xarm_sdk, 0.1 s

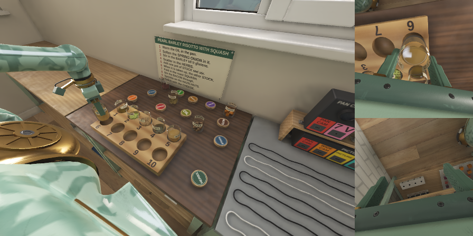R 29 -605 729, 0 -1 -100, -1 100 -1, 110. L 270 588 935, 1 0 -100, 24 97 0, 55. Base. Head 40 45. Camera 154 52 1312, 54 45 -71, 64 -77 0
right.set_servo_cartesian([28.6, -605.0, 728.6, -179.4, 0.2, -179.5])
right.set_gripper_position(850)
left.set_servo_cartesian([270.2, 587.7, 935.3, 179.7, 0.4, 165.9])
left.set_gripper_position(425)
base.move(0.0, 0.0, 0.0)
head.move(40.1, 45.1)

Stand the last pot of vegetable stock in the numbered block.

right.set_servo_cartesian([28.7, -605.1, 728.4, -179.5, 0.2, -179.4])
left.set_servo_cartesian([271.6, 586.2, 922.0, 179.7, 0.4, 165.9])
left.set_gripper_position(307)
base.move(0.1, -0.2, 0.0)
